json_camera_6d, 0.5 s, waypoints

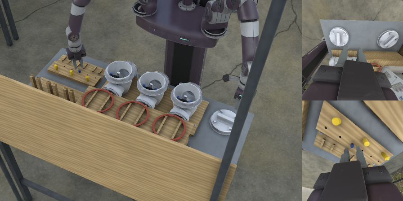R -400 -193 2125, -2 66 75, -93 26 -25, 24. L 387 20 1686, -3 66 75, -55 62 -56, 30. Base. Camera 1559, 3 -65 -76
{"right": {"position": [-0.400, -0.193, 2.125], "rotation": [0.363, 0.708, -0.606, -0.932, 0.261, -0.253], "gripper": 0.024}, "left": {"position": [0.387, 0.020, 1.686], "rotation": [0.832, 0.433, -0.347, -0.554, 0.618, -0.558], "gripper": 0.030}, "base": [0.000, 0.000, 0.000]}

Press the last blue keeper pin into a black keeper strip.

{"right": {"position": [-0.399, -0.180, 2.141], "rotation": [0.363, 0.712, -0.601, -0.932, 0.266, -0.247], "gripper": 0.024}, "left": {"position": [0.387, 0.020, 1.686], "rotation": [0.832, 0.433, -0.347, -0.554, 0.618, -0.558], "gripper": 0.030}, "base": [0.000, 0.000, 0.000]}
